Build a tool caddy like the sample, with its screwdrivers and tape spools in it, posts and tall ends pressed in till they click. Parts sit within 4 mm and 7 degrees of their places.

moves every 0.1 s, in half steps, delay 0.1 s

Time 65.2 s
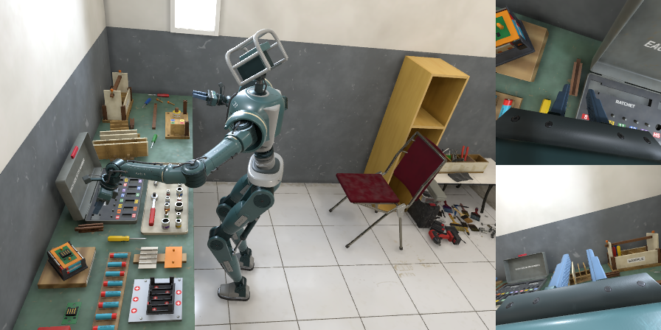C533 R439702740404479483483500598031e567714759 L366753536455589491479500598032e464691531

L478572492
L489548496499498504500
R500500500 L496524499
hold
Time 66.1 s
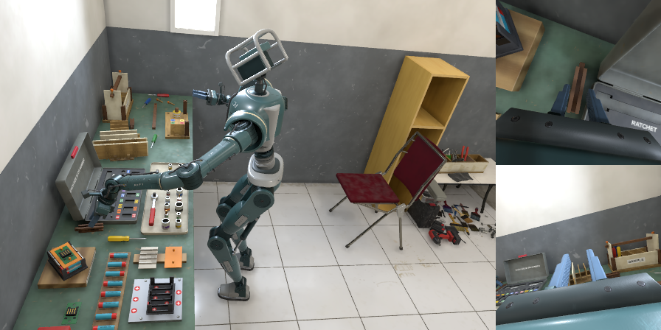C533 R439702740404479483483500598031e567714759 L362766534451587489477499597032e461697536

L491534497
L494532499
L494524499
L496514499
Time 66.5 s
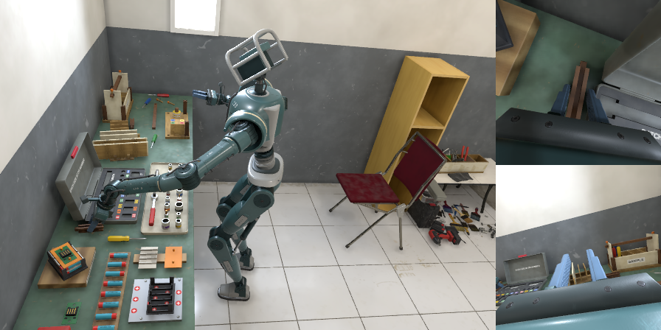C533 R439702740404479483483500598031e567714759 L360773534451587489476499597032e458701539

hold
L500500500
L500500500500500500468
hold
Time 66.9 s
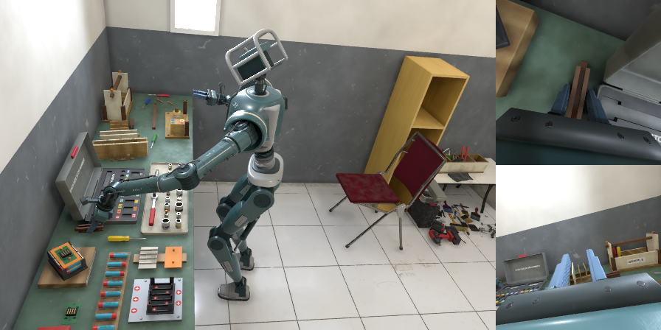C533 R439702740404479483483500598031e567714759 L360773534451587489476499597027e458701540

hold
hold
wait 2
L500482500
L500460500
